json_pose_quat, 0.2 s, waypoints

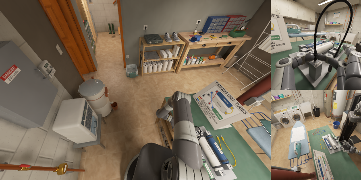R 450 -183 93, -28 -96 1, -96 28 1, 5, tips 0 -17 158, 30 95 176, 0 12 160, -30 95 177. Base. Camera 13 182 997, 61 21 -76, 33 -95 0
{"arm": {"position": [0.450, -0.183, 0.093], "rotation": [0.569, 0.424, -0.562, 0.424], "gripper": 0.005, "thumb": [0.000, -0.017, 0.158], "index": [0.030, 0.095, 0.176], "middle": [0.000, 0.012, 0.160], "ring": [-0.030, 0.095, 0.177]}, "base": [0.000, 0.000, 0.000]}

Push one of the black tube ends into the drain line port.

{"arm": {"position": [0.450, -0.183, 0.083], "rotation": [0.569, 0.424, -0.563, 0.424], "gripper": 0.000, "thumb": [0.000, -0.002, 0.149], "index": [0.030, 0.094, 0.176], "middle": [0.000, -0.013, 0.140]}, "base": [0.001, 0.000, 0.001]}
